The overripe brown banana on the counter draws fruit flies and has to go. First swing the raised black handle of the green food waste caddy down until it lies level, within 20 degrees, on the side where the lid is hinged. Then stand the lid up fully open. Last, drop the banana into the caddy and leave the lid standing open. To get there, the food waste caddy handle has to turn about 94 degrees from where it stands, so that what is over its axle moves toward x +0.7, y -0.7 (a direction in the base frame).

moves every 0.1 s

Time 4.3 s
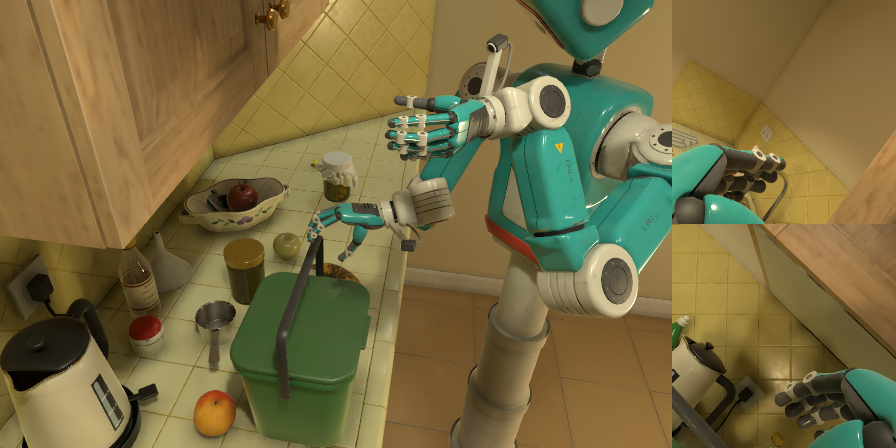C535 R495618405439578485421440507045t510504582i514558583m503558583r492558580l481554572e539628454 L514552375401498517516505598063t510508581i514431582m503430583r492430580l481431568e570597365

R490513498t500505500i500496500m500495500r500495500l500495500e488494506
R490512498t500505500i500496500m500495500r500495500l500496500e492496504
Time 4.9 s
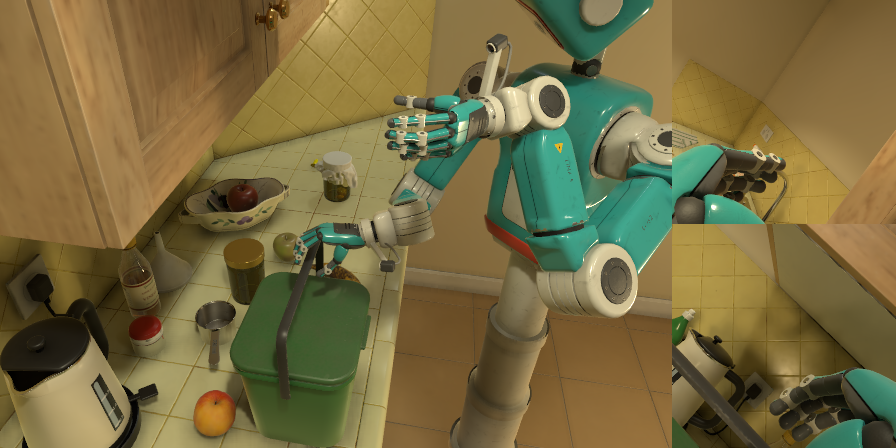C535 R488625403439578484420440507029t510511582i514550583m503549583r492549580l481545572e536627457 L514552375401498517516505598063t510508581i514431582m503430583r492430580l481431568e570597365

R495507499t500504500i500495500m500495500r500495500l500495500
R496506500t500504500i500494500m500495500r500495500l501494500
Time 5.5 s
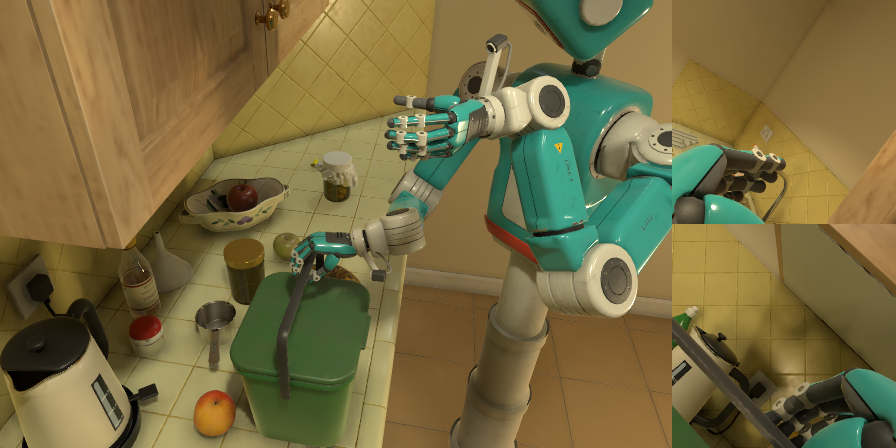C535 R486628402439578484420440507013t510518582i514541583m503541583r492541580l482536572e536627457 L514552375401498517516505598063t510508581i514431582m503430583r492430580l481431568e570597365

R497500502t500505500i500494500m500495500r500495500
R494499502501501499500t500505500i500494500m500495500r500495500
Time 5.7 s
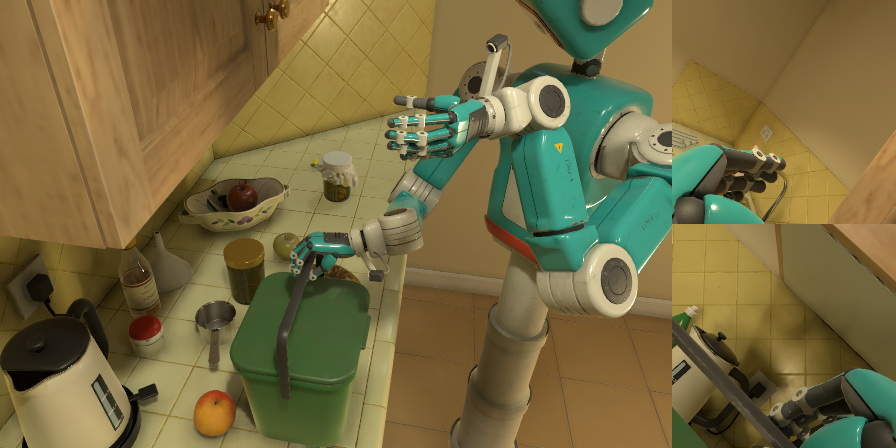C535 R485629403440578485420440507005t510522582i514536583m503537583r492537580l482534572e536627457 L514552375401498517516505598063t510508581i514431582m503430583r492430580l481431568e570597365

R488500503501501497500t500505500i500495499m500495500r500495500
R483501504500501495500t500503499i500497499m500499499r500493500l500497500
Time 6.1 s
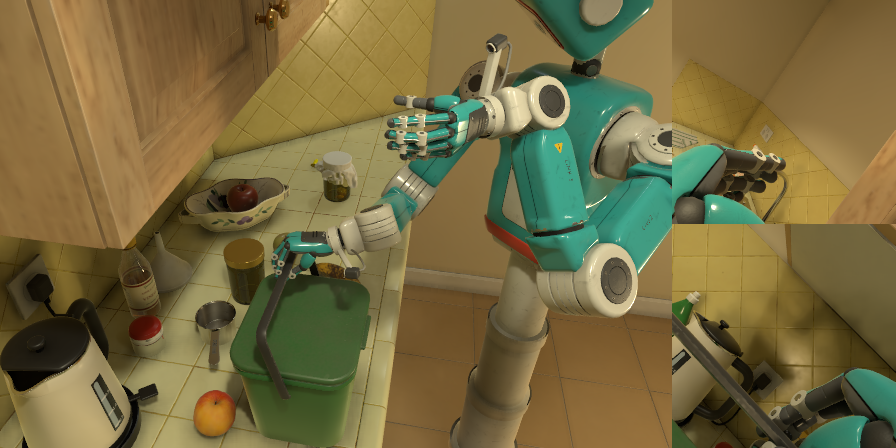C535 R478630404444582486417445508001t510524582i514535583m503534582r492531581l481532573e533625456 L514552375401498517516505598063t510508581i514431582m503430583r492430580l481431568e570597365

R471512507502501492500t502515493i499491495m500498498l501498499
R472515507501501491500t501513495i500490496m500497499r500499500l502497499
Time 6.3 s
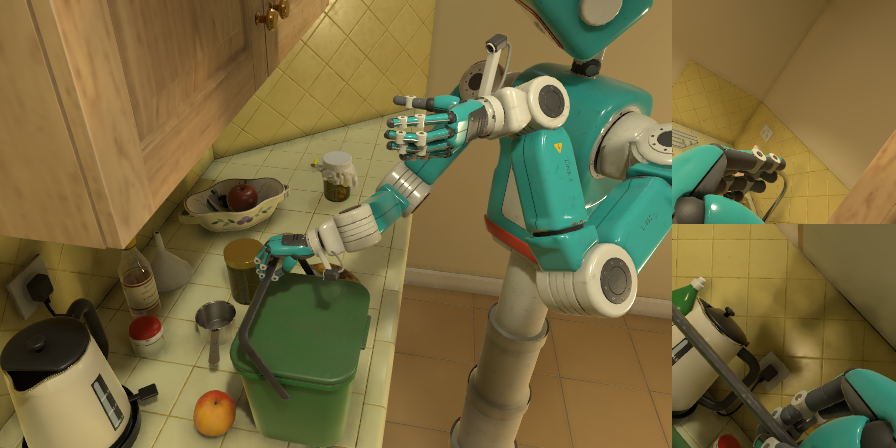C535 R470634405451586488413451507000t510528580i513533582m503533581r492530581l481532573e530623455 L514552375401498517516505598063t510508581i514431582m503430583r492430580l481431568e570597365

R475516506501501492500t501511496i500490496
R479516505501501493500t501509497i499491497
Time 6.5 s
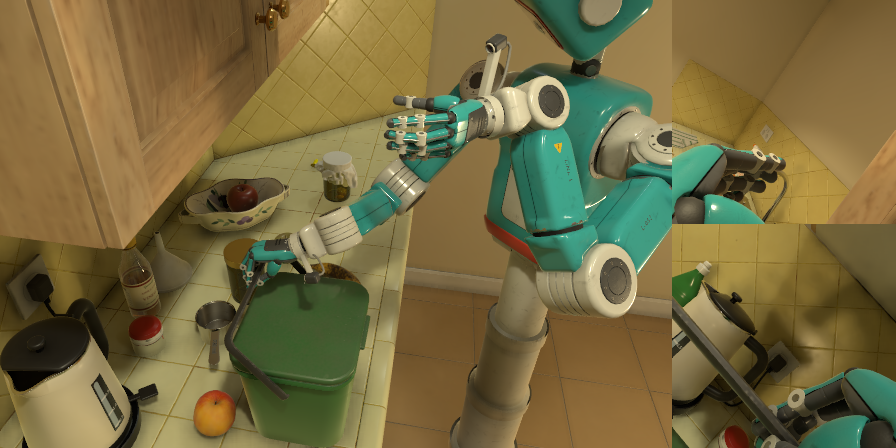C535 R464638407456589489410456508000t511528581i517532582m503532581r492529581l482531572e528621454 L514552376401498517516505598063t510508581i514431582m503430583r492430580l481431568e570597365

R485515504501501494500t501512496i496490496m500497500r500499500l502498499
R491512503501501495500m500497499l502498499
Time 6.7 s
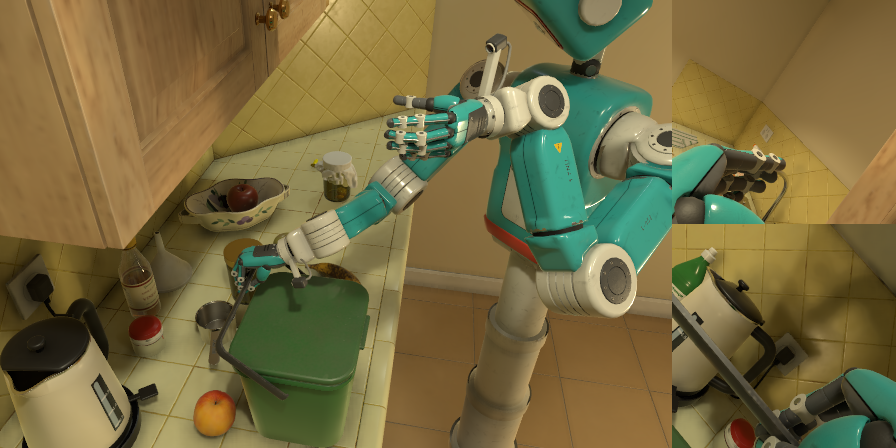C535 R461641407460591490409460508000t510528581i512533583m503531582r492529581l482531572e527619452 L514552375401498517516505598063t510508581i514431582m503430583r492430580l481431568e570597365

R496506502t502513495
R500501502i501489495
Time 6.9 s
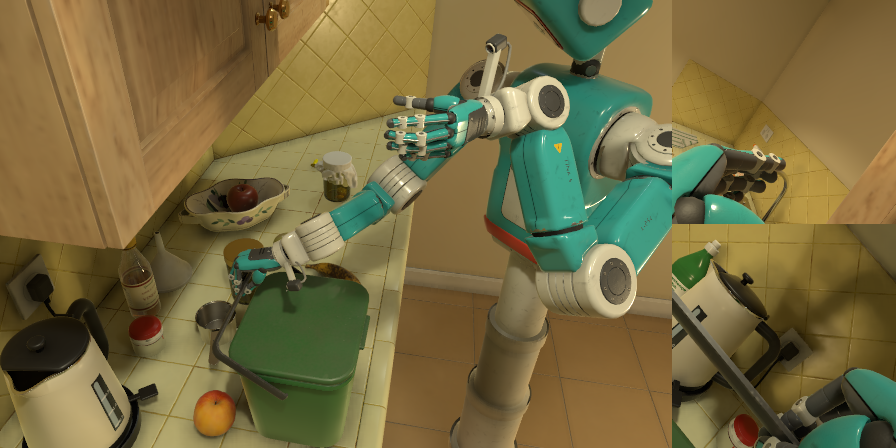C535 R460642407461592490408462508000t509527581i511533583m502531581r492528581l482531572e526618451 L514552375401498517516505598063t510508581i514431582m503430583r492430580l481431568e570597365

hold
Rl501499499
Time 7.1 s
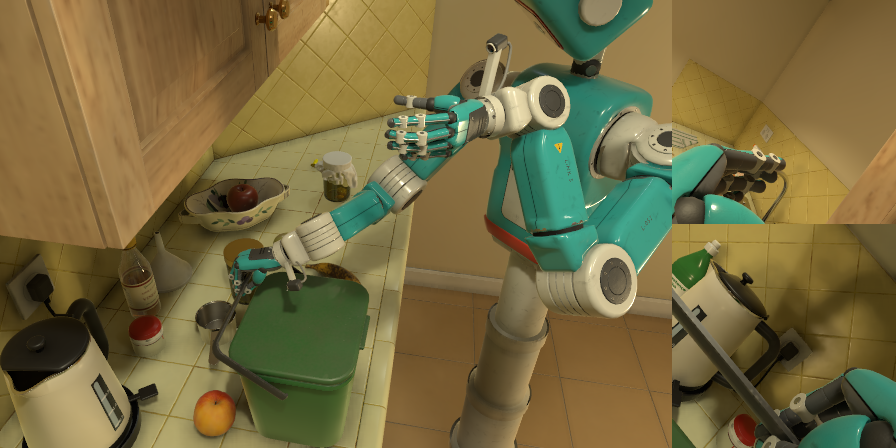C535 R460642407461592490408462508000t510528581i515532582m502531581r492528581l482531572e526618451 L514552376401498517516506598063t510508581i514431582m503430583r492430580l481431568e570597365

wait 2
Rl500499500
R502498500
hold
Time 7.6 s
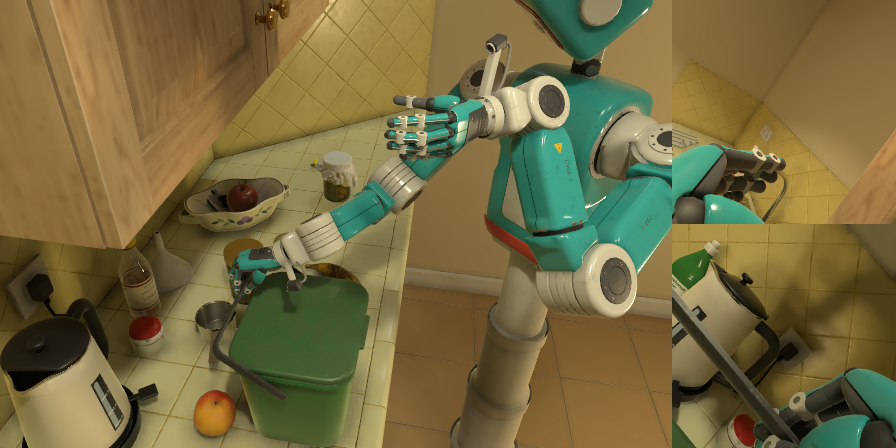C535 R460642407461592490408462508000t510528581i515532582m502531581r492528581l482531572e526618451 L514552376401498517516505598063t510508581i514431582m503430583r492430580l481431568e570597365

hold
Rl501498499
hold
Rt501506498i499495498m500499500l500499500
Rt500501500i500499500m500499500l500501500
Rt500498500i500502500m500502500r500502500l498503501
Rt500496500i500504500m500505500r500505500l500504500
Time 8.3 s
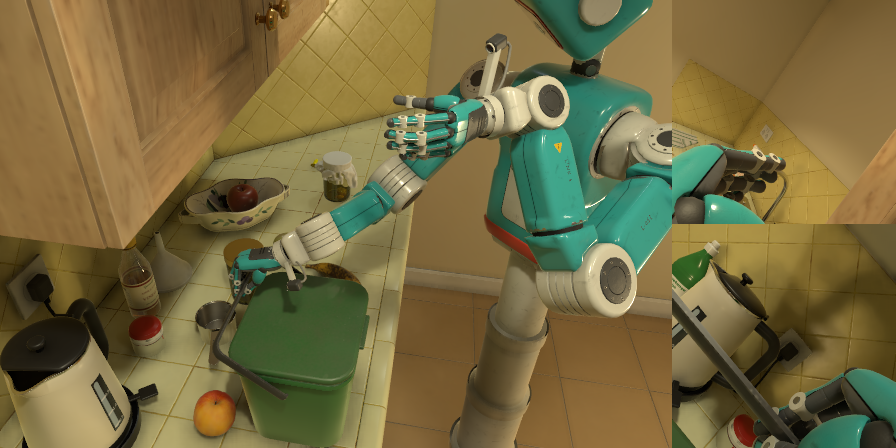C535 R460642407461592490408462508000t510527582i516534583m502531582r492529581l481532573e526618451 L514552376401498517516506598063t510508581i514431582m503430583r492430580l481431568e570597365

Rt500489500i500512500m499512501r499513500l500510500
Rt500474499i500527497m499524501r500527500l501518500
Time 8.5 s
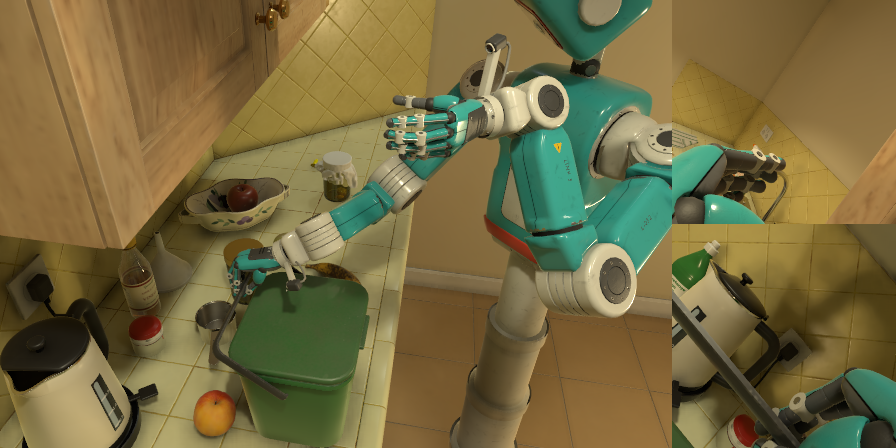C535 R460642407461592490408462508000t510525582i515535583m502534581r492531580l481534573e526618451 L514552376401498517516505598063t510508581i514431582m503430583r492430580l481431568e570597365

R503499501t500478500i499524498m500521501l499523500
Rt500486500m501517500l500517499
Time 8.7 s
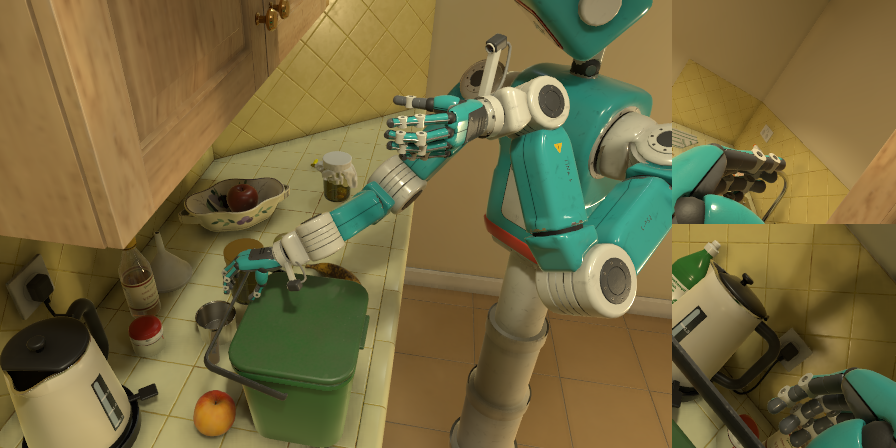C535 R460642407461592490408462508037t510507582i515555582m501552583r491551581l481550573e526618451 L514552375401498517516505598063t510508581i514431582m503430583r492430580l481431568e570597365

Ri499505500r501509499l501509499
Rl501505498
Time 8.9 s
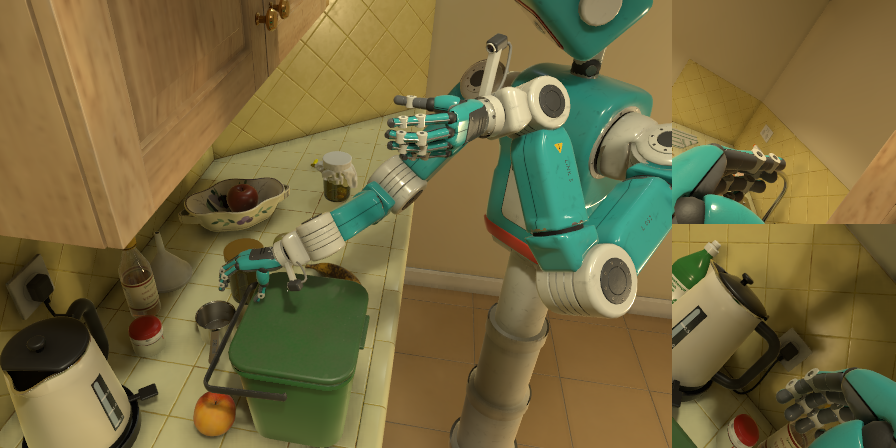C535 R460642407461592490408462508047t510503582i514560582m502558583r492557581l481558572e526618451 L514552375401498517516505598063t510508581i514431582m503430583r492430580l481431568e570597365

R505494500r500503500
R512487499
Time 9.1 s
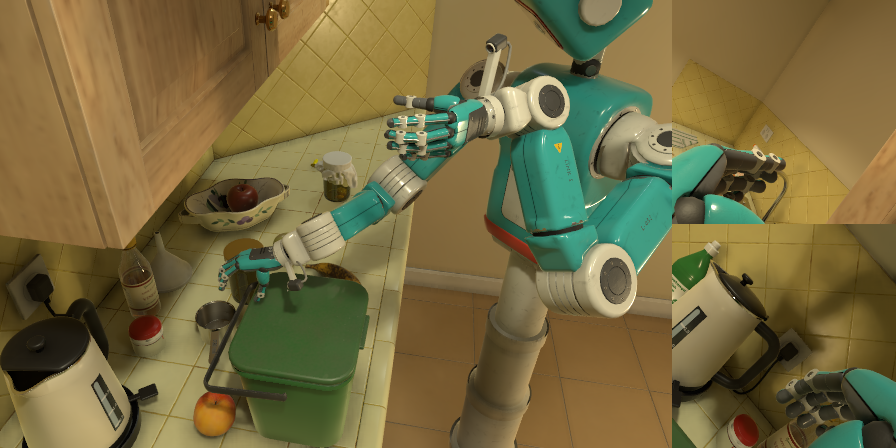C535 R461641407461592490408462508048t510503582i514560582m502559583r492560580l482559572e526618451 L514552375401498517516505598063t510508581i514431582m503430583r492430580l481431568e570597365

R524482497500499503500
R535481493501497508500
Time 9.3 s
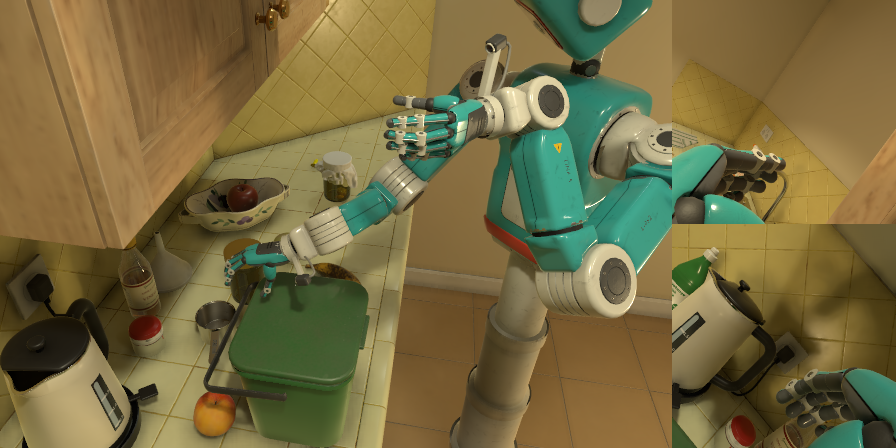C535 R463639406460591490408461508048t510503582i514560582m502559583r492560580l482559572e528620453 L514552375401498517516505598063t510508581i514431582m503430583r492430580l481431568e570597365

R545484489502496511500
R552488487502495513500
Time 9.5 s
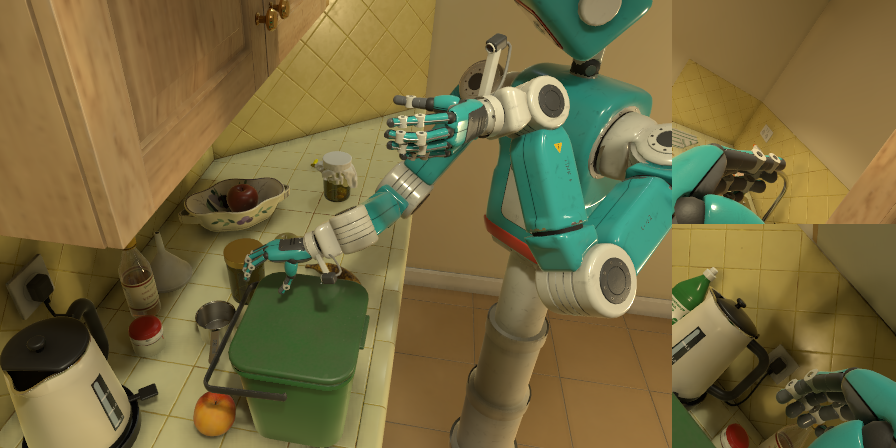C535 R471635405454588490411455505048t510503582i514560582m502559583r492560580l482559572e531623454 L514552376401498517516506598063t510508581i514431582m503430583r492430580l481431568e570597365

R556493485502495515500e517513503
R557498484502495515500e514509501
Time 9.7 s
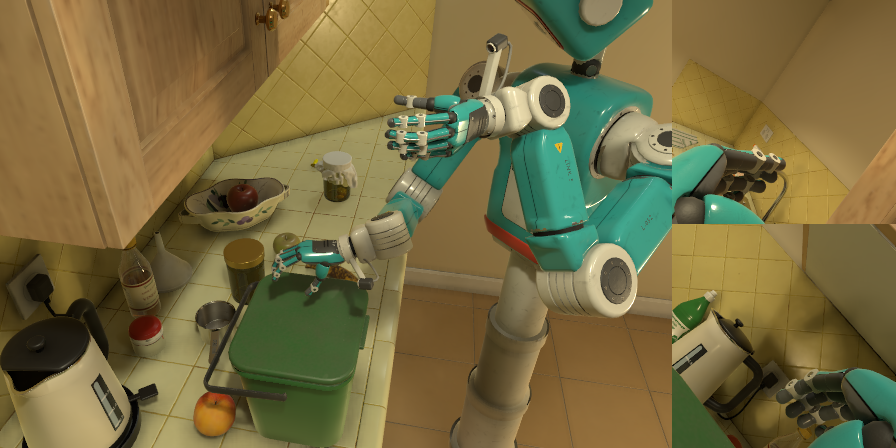C535 R485632401444582489417444501048t510503582i514560582m502560583r492560580l482559572e535626455 L514552376401498517516505598063t510508581i514431582m503430583r492430580l481431568e570597365

R556503484502494515500e516509497
R555509484502494515500e521509494
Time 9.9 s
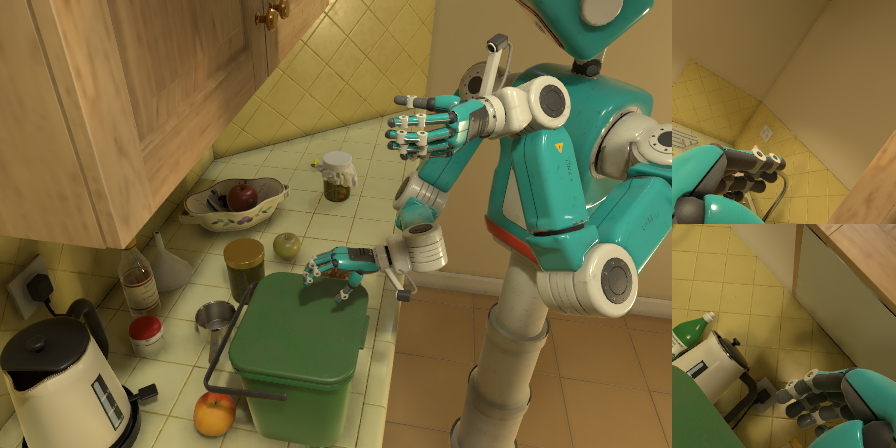C535 R497633397436576488424435496048t510503582i514560582m502560583r492560580l482559572e539628455 L514552375401498517516505598063t510508581i514431582m503430583r492430580l481431568e570597365

R550517487502495514500e522508494
R541525491502495513500
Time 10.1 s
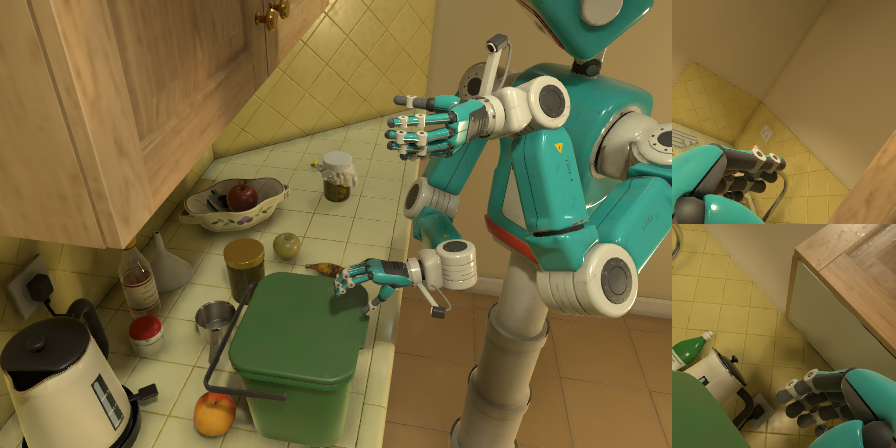C535 R507636394428569487432427493048t510503582i514560582m502560583r492560580l482559572e544630454 L514552375401498517516505598063t510508581i514431582m503430583r492430580l481431568e570597365

R526529495502496511500
R510529500501497509500
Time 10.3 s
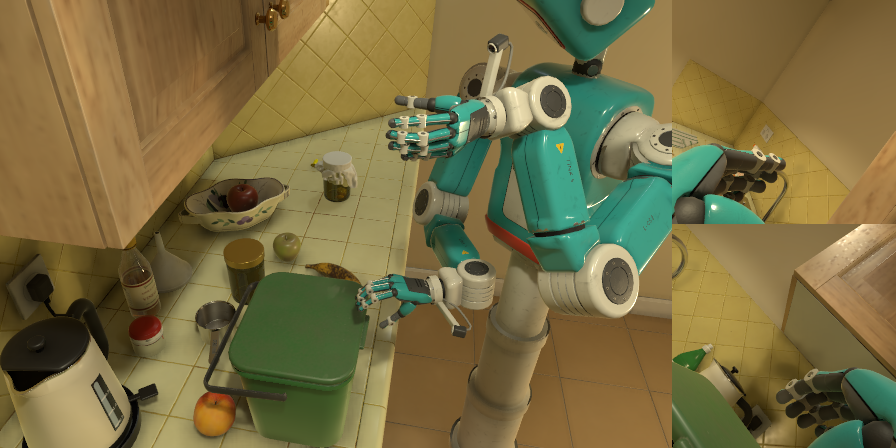C535 R513642393423562485439422490048t510503582i514560582m502560583r492560580l482559572e547631454 L514552375401498517516505598063t510508581i514431582m503430583r492430580l481431568e570597365

R501521503500497506500
R499509503
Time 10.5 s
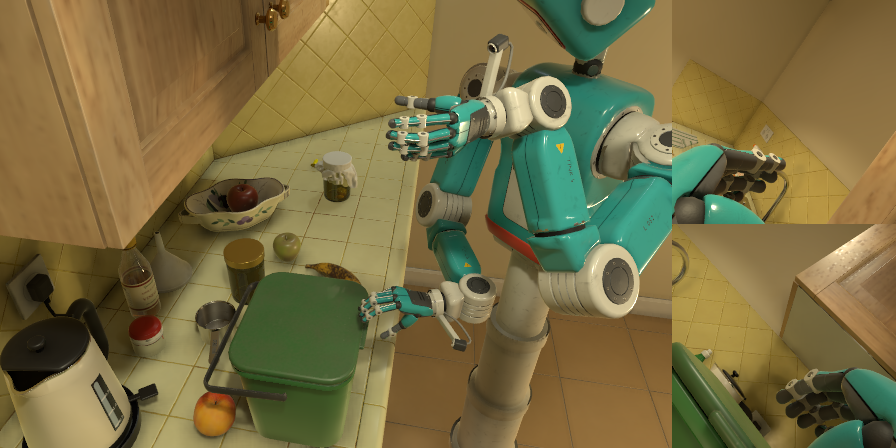C535 R514647393420558484443419488048t510503582i514560582m502560583r492560580l482559572e548632454 L514552375401498517516505598063t510508581i514431582m503430583r492430580l481431568e571597365

R500502502
hold
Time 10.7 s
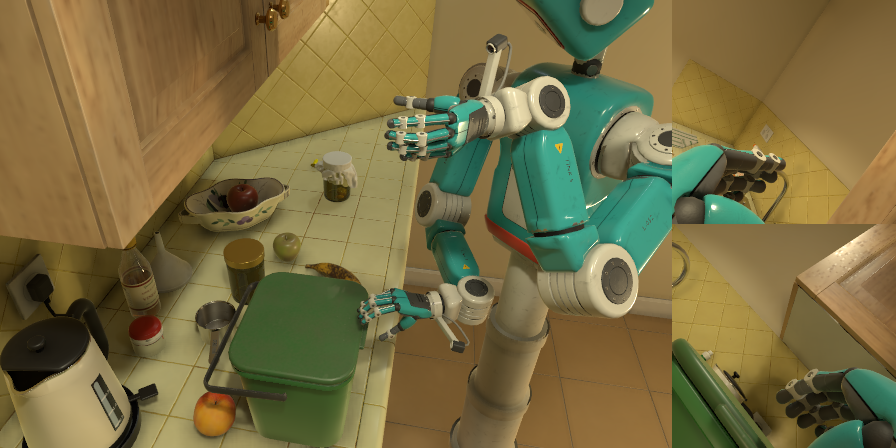C535 R513648393420558483443419488048t510503582i514560582m502560583r492560580l482559572e548632454 L514552375401498517516505598063t510508581i514431582m503430583r492430580l481431568e571597365

hold
R495500502500501500500
